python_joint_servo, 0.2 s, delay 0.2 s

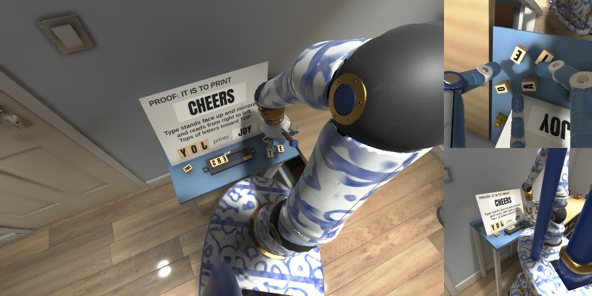R joints -30 6 -15 138 -30 40 -57, 365 -8 904, 9 -34 -94, -9 93 -35, 52, tips 0 -34 147, 29 17 146, -30 17 146. Torso joints 489. Base. Head 7 63. Camera 3 158 1493, 45 5 -89, 11 -99 0
arm.servo_j([-0.524, 0.113, -0.266, 2.405, -0.529, 0.700, -0.992])
arm.gripper.move(0.052)
arm.move_thumb(0.000, -0.034, 0.147)
arm.move_index(0.029, 0.017, 0.146)
arm.move_middle(-0.030, 0.017, 0.146)
torso.move(0.489)
base.move(0.000, 0.000, 0.000)
head.move(0.115, 1.096)

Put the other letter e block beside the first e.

arm.servo_j([-0.534, 0.240, -0.291, 2.419, -0.713, 0.667, -0.888])
arm.move_index(0.029, 0.016, 0.146)
arm.move_middle(-0.030, 0.017, 0.147)
head.move(0.113, 1.095)
